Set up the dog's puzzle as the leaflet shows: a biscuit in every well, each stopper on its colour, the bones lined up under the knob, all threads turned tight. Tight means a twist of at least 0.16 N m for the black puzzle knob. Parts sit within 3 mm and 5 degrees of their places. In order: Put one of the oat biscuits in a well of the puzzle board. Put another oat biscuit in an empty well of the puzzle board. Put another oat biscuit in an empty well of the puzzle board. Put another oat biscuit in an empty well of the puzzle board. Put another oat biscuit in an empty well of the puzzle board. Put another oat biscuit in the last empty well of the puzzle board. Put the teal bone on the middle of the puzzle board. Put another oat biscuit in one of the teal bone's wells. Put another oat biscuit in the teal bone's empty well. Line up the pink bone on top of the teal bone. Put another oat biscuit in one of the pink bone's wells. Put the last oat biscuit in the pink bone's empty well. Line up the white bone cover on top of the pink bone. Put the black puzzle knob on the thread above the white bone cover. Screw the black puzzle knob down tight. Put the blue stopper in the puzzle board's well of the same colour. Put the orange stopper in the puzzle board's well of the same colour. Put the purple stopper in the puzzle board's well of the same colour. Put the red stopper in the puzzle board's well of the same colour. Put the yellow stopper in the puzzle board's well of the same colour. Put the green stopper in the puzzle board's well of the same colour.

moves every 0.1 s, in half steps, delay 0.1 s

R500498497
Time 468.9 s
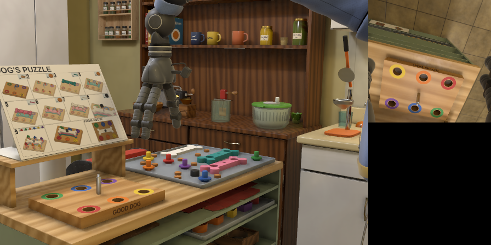C509 R485548541500600499453499412153t500408677i515590678m485590678e551426622

hold
hold
hold
R503498498
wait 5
B503503498
B511512492
B520523485
B529532479
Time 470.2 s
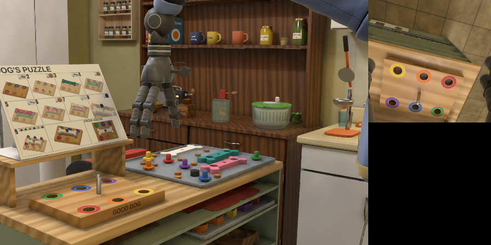C509 R482547543500600499452499412153t500408677i515590678m485590678e547426622

B535538475
B539541473
B539542473
B535538475
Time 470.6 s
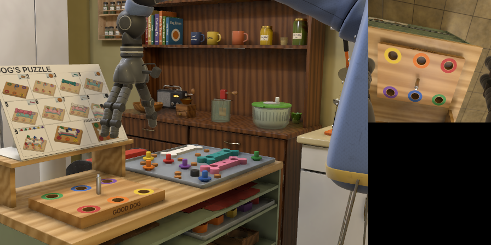C509 R459549549500600499445499417153t500408677i515590678m485590678e534426623

B529531480
B520521487
B509510493
hold
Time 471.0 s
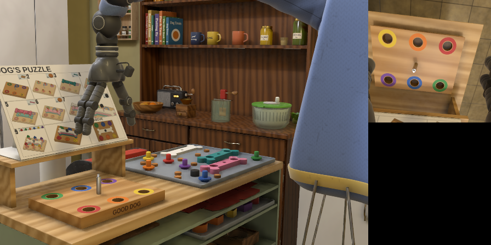C509 R448549553501600499441500419153t500408677i515590678m485590678e527425624

hold
hold
hold
hold
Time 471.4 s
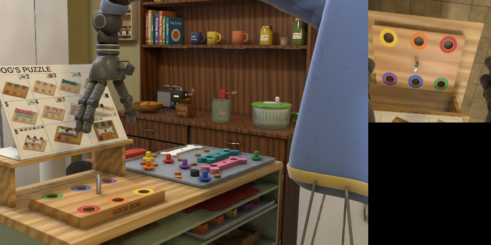C509 R450548553500600499441499419153t500408677i515590678m485590678e526426624

hold
hold
hold
R507502510t500507500i500493500m500493500
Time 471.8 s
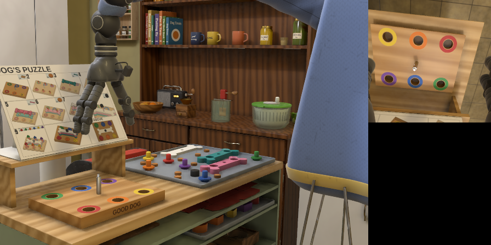C509 R449548553500600499441499419153t500408677i515590678m485590678e526426624

R513510524500502500500t500512500i500488500m500488500
R521522547500504500500t500511500i500489500m500489500
R531528568500506500500t500509499i500490499m500490499
R541534580500506500500t500507499i500489499m500489499e536516569
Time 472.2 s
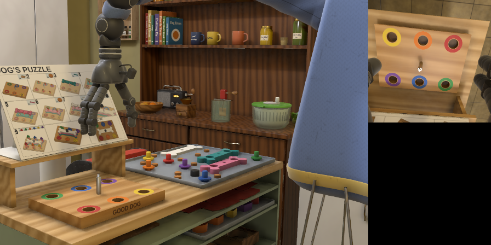C509 R453553563500600499439499421133t500421677i515577678m485577678e530428633

R546536587500506500500t500506500i500489500m500489500e540516570
R546538590500506500500t500506500i500488500m500488500e541522572
R543538587500508500500t500507500i500487500m500487500e541526572
R543540587501508499500t500508500i500488500m500488500e543526568
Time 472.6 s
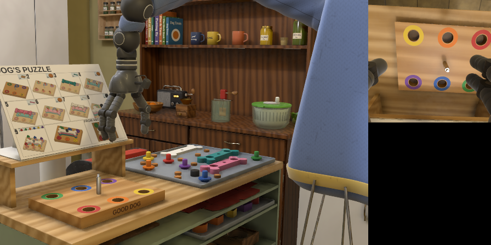C509 R462560580500600499436499423114t500428677i515564678m485564678e540432649

R543540590503506500500t500508500i500488500m500488500e546524565
R543538587503506500500t500509500i500488499m500488499e547526563
R544538589501508499500t500509500i500488495m500488495e551524562
R544538589500508500500t500509500i500488489m500488489e554524559
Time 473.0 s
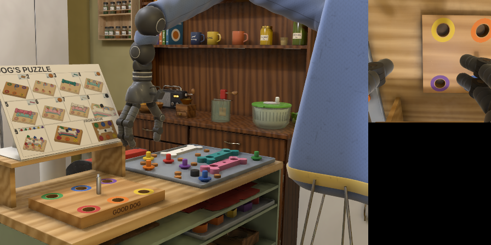C509 R472571603500600499431500428085t500440677i515547676m485547676e551437663

R543538587500506500500t500510500i500487484m500487484
R541536589503506500500t500510499i500489487m500489487
R543538590501508499500t500512493i500490493m500490493
R543538587500508500500t500512488i500497498m500497498e557528551
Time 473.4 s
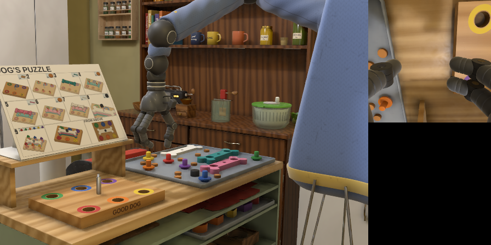C509 R481579623500600499427500431057t500453675i515532661m485532661e563442675

R543540587501506501500t500512483i500495499m500495499e557524545
R543538587503506500500t500511488e555528544
R543538587501508499500t500509494e555530541
R541536586500508500500t500507499e555528538
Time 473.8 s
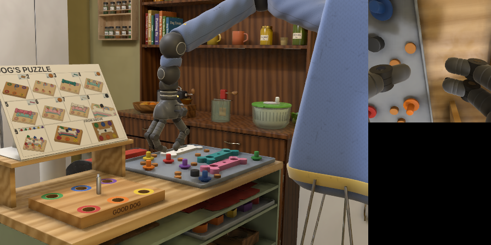C509 R490587640500600500424500435039t500466659i515528660m485528660e576447685

R537536576501506501500t500497504i500497499m500497499e555544541
R527536555t500494501i500499500m500499500e545562539
R516536530503502500500t500502499e523554525
R507522510i500501501m500501501
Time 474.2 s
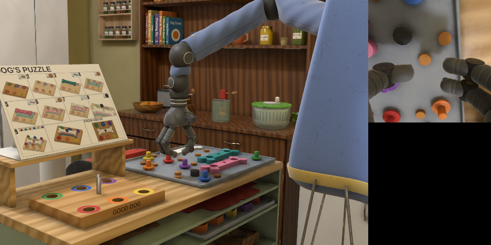C509 R497597656500600500422499438037t500466660i515526660m485526660e585457692

hold
hold
R500496497500500500500
hold
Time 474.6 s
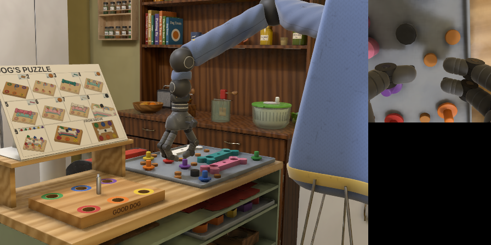C509 R497598656500600500422500438033t500471659i515526660m485526660e585458692

R499500499
R499518499
R497536500
R496548501
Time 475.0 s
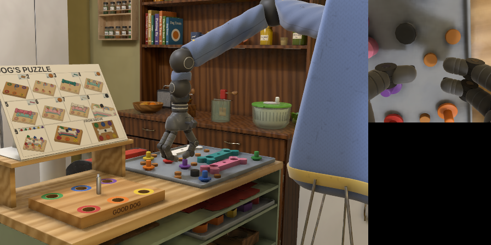C509 R497601656500600500422500438033t500471659i515526660m485526660e584461692

R496548501e489532503
R500544500e490526501
R501532499t500504500i500496500m500496500
R501518496t500505500i500495500m500495500
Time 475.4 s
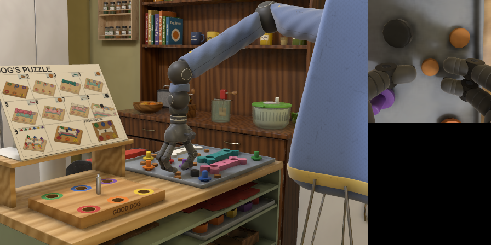C509 R496612657500600500422500438031t500472659i515526660m485526660e581466692

R500504497i500495500m500495500
Rt500503500i500495500m500495500
Rt500503500i500495500m500495500
Rt500503500i500495500m500495500
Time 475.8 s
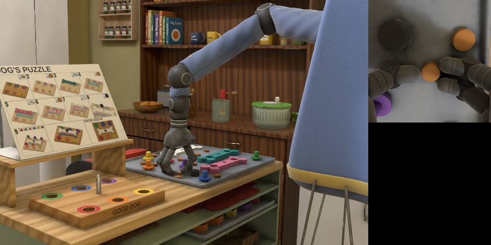C509 R496613657500600500422500438021t500477659i515520660m485520660e581467692

Rt500503500i500495500m500495500
Rt500499500i500501500m500495500
R501500496i500501500m500495500
Rm500498500
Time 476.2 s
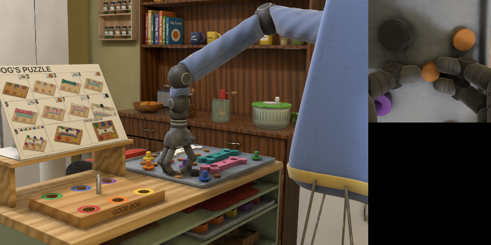C509 R496613657500600500422500438016t500478658i515518660m485514660e581467692

Rt500503500i500498500m500500499
Rt500505498i500496499m500500499
Rt500506498i500495499m500498499
R500496497
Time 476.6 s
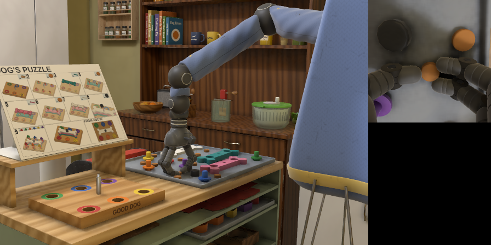C509 R496613657500600500422500438014t500479658i515517660m485514659e581467692

R500476494m500497499
R497458486t500504499i500495498m500497499
R486458455i500495498m500496499
R477472424e453492476
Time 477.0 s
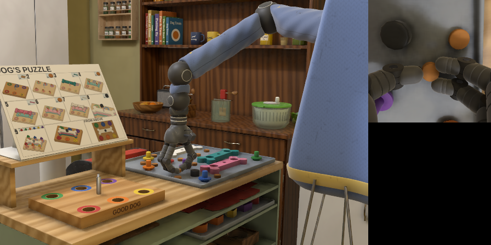C509 R495608655499600500422500438012t500480658i515516660m485513660e580464692

R468480404e440490469
R466484401e439494468
R467486403t500505498i500495498e436504465
R470486403e438504464
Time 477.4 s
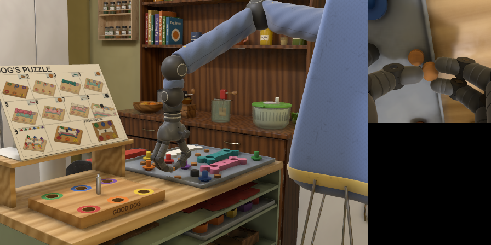C509 R489604635500600500422500438011t500481658i515516660m485512660e566462684

R470488403e438504461
R470486403e438504458
R468486401e435502452
R467486403e436504451
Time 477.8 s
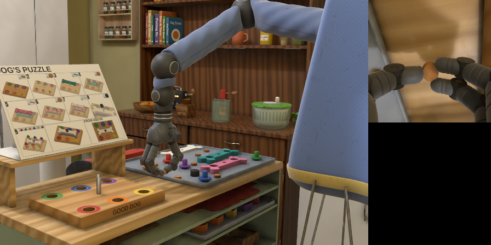C509 R481601612500600500422500438010t500481658i515515660m485512660e552462674

R466488401e438506449
R468488404e439504445
R470486405
R474490412
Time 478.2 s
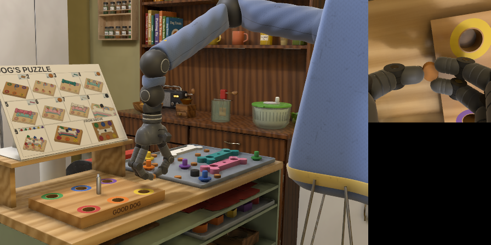C509 R475599594500600500422500438010t500481658i515515660m485512660e539462662

R481504436
R487516462
R494514483
hold
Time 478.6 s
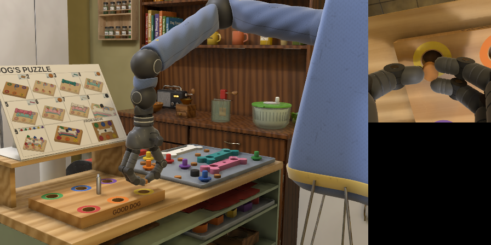C509 R471601582500600500422500438010t500481658i515515660m485512660e532465656

hold
hold
hold
hold
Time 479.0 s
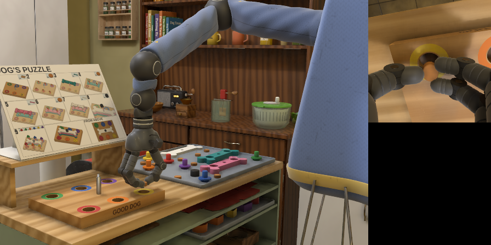C509 R471601582500600500422500438010t500481658i515515660m485512660e532465656

R501498496
R500496494
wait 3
R503506497
R503514497t500503499i500494497m500497498
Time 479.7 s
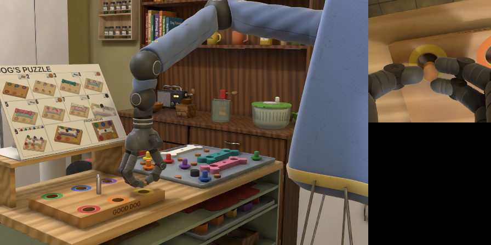C509 R471601582500600500422500438010t500481658i515515660m485512660e532465656

R503518497e496510499
R501514499
R501508499
hold
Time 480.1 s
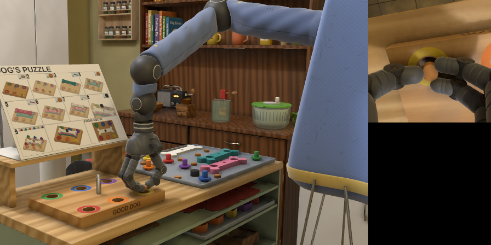C509 R471605582500600500422500438010t500481658i515515660m485512659e531467656

hold
hold
Rt500502500i500497499m500498500
R501498499500498500500t500500499i500499500m500500501
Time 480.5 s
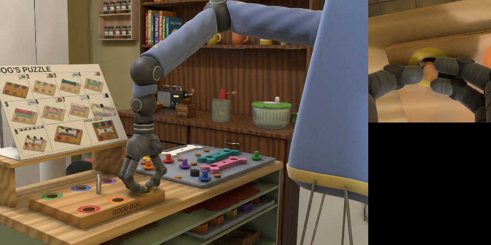C509 R471605582500600500422500438011t500481659i515515660m485512660e532467656

Rt500498500i500502500m500502500
Rt500497500i500503500m500503500
Rt500496500i500504499m500504499
Rt500492502i500509500m500511500
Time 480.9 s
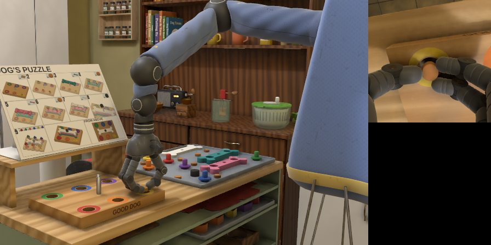C509 R471605582500600500422500437016t500478658i515518660m485515660e532467656

Rt500493500i500509500m500512500
Rt500496499
Rt500499499i500503500
hold
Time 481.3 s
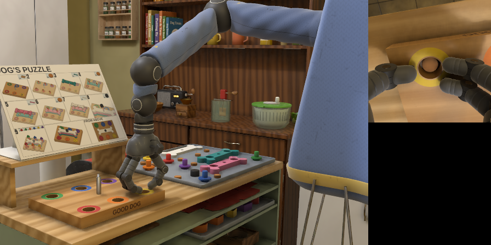C509 R471605582500600500422500437032t500472658i515526660m485526660e532467656

R501494499
R506478506
R513464521
R527470552
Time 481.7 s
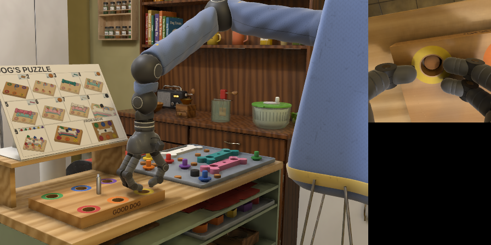C509 R472601584500600500422500437033t500472658i515526660m485527660e534464658

R540486582e561486558
R547496597e573490566
R546494596e572490560
R544494595
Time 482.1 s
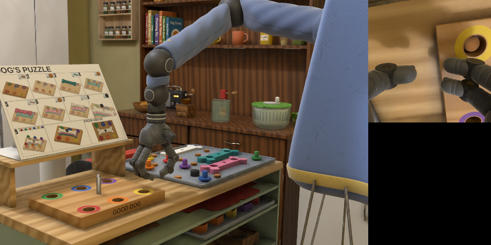C509 R483599607499600499422499437033t500472658i515527660m485527660e549461672

R541494595
R537496599e575498552
R530496600e570494543
R516494603e564496538
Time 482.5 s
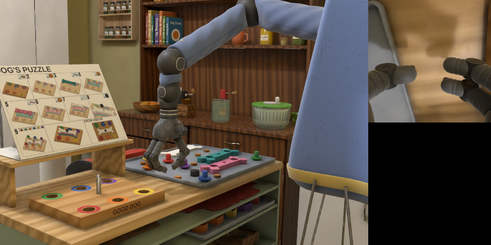C509 R490599629500600499422499437033t500472658i515527660m485527660e566459683

R506494605e552502529
R492494605e543500522
R481494602e530500515
R467494599e513502507
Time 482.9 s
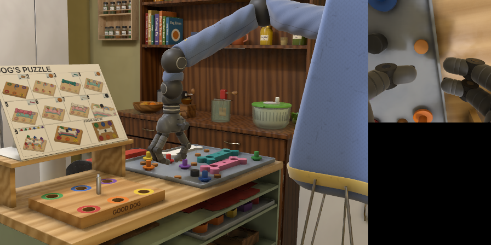C509 R488598652500600499422499437033t500472658i515526660m485527660e576459688

R457494595503502500500e497506500
R447494591e483510494
R441494588e472512489
R438494588e465512485
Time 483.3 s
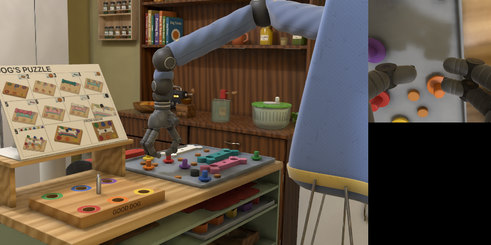C509 R476598673500600499422500438033t500472658i515527660m485527660e573460687

R438494582e465532487
R440492581e465546490
R444498577e459540485
R459510555
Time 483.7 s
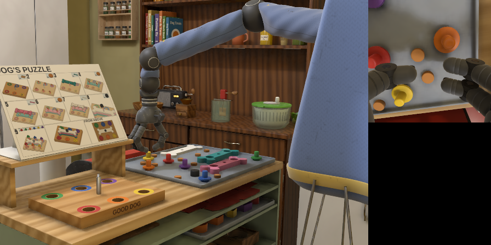C509 R465597689500600499422500438033t500472658i515527660m485527660e565466684

R473518530
R489514511
hold
hold
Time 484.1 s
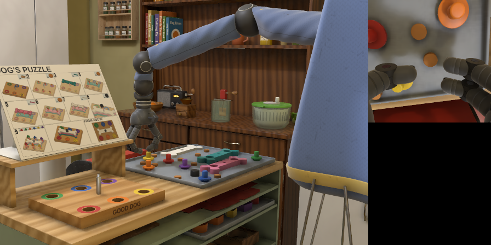C509 R461600693500600500422500438033t500472658i515527660m485527660e562469683

hold
hold
hold
R500514497
R500532497
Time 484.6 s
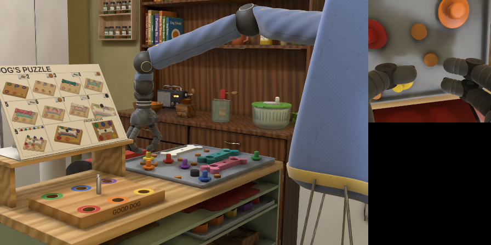C509 R461601693500600500422500438033t500472658i515527660m485527660e562469683

R500542497
R500542497
R500534497
R500526497t500506500i500496500m500496500
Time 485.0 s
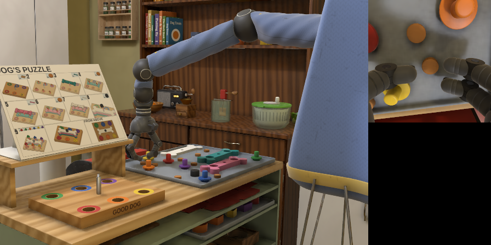C509 R461610693500600500422500438033t500472658i515527660m485527660e560476683

R500514497t500507500i500495500m500495500
R500504497i500495500m500495500e493508496
R503500497i500495500m500495500e493506496
R503500497500500500500t500502500i500495500m500495500e494510497
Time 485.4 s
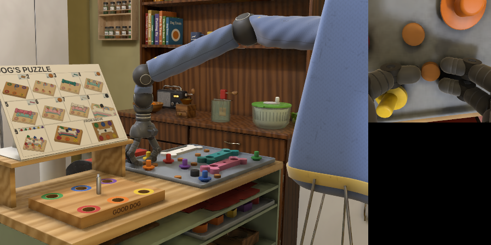C509 R461613693500600500422500438021t500478658i515522660m485522660e560477682

Ri500495500m500495500e493506496
Rt500503500i500495500m500495500
Rt500498500i500501500m500495500
Rm500495500
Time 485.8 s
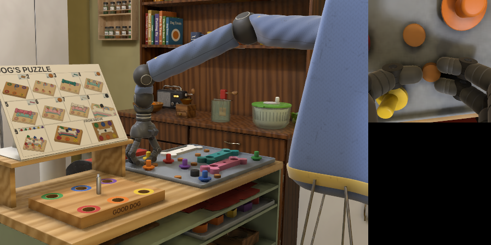C509 R461613693500600500422500438015t500479658i515518660m485516660e560476682

Rt500501500i500499500m500500499
Rt500504499i500497500m500501500
R500498497t500506498i500495499m500500499
Rm500498499
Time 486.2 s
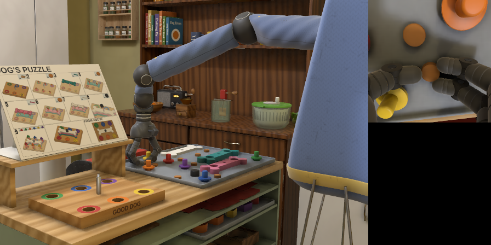C509 R461613693500600500422500438015t500480658i515518660m485515660e559476682

R500494497m500497499
R501474496i500495499
R506450491i500495498m500497499
R524436476500498500500t500504499
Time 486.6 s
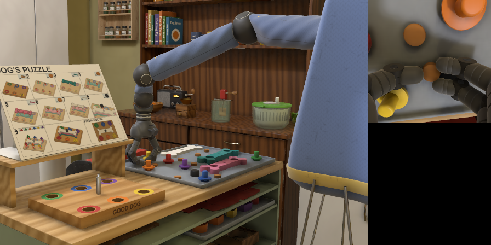C509 R461608693500600500422500438012t500481658i515517660m485514659e561473683

R545438457500494500500
R562456440500492500500
R575478427499490499500e548476522
R580494422499490499500e547484521
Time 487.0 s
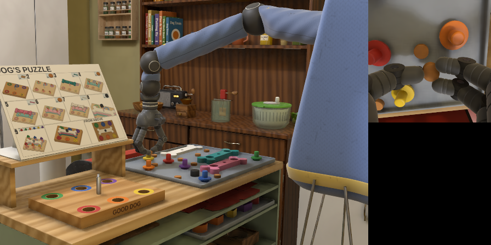C509 R474599681499600500425500433011t500482658i515516660m485514659e573465688

R575496419499490499500e541490518
R565500409499486499500
R546498402499484499500
R516498395500482497500
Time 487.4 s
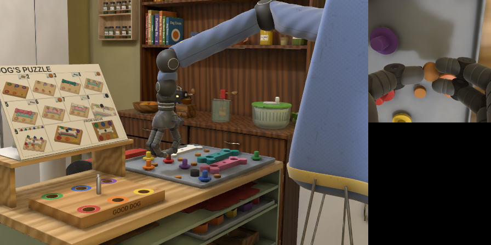C509 R486599665499600501431500427011t500482658i515516660m485514659e580463691

R485498393500480497500e445498473
R457498396499478499500e428496462
R440496407499480499500e416504454
R427496417499482499500e415506450
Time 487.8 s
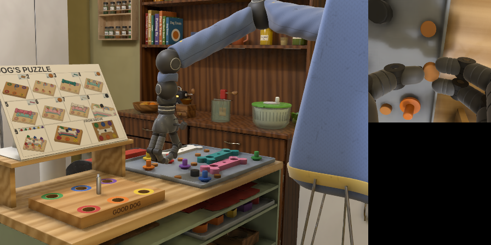C509 R480599642500600501444500417011t500482658i515516660m485514659e566461684

R422496423499482499500e412508444
R419498428500482500500i500495498m500497499e415512441
R413496428499482501500e416512437
R413496431499484501500e422508434
